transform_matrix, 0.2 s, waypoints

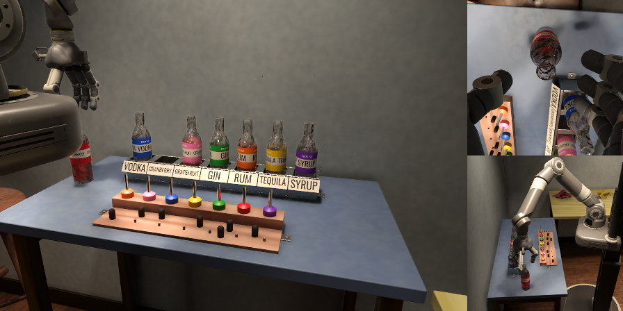R 444 373 241, 0 -1 -100, 96 29 0, 76, tips 0 -50 175, 30 48 178, 0 49 178, -30 49 178. Camera -139 -516 406, 82 48 -31, 51 -86 1
matrix: -0.293 0.956 -0.001 0.444 0.956 0.293 -0.005 0.373 -0.005 -0.003 -1.000 0.241; gripper: 0.076; thumb: 0.000 -0.050 0.175; index: 0.030 0.048 0.178; middle: 0.000 0.049 0.178; ring: -0.030 0.049 0.178

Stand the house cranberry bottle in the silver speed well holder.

matrix: -0.293 0.956 -0.001 0.444 0.956 0.293 -0.005 0.374 -0.005 -0.003 -1.000 0.218; middle: 0.000 0.048 0.178
